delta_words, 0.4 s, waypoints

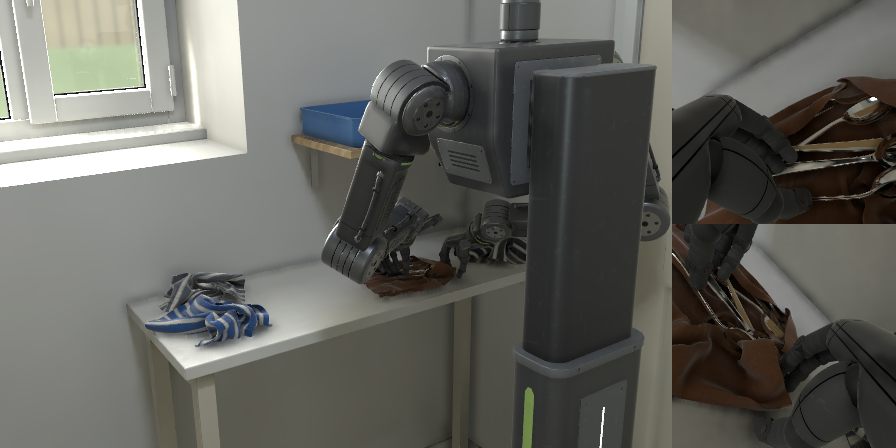R 259 600 1608, -9 98 19, -52 -21 83, 30, tips 13 18 105, 20 60 105, 5 60 105, -8 34 55, -18 33 50. L 135 596 1607, 20 97 17, 54 4 -84, 22, tips 12 -22 105, 18 -57 105, 3 -57 105, -11 -57 102, -24 -59 92. Base. Camera 1420, -1 29 96, 100 3 0

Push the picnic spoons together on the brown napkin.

R left 1 up 1 tipaway 1t500501500i499500501m500499500r500500501l500500500 L down 2 tipnear 5 tipright 3 open 1t500501499i500500500m500500500r500500500l500500500 B500500500
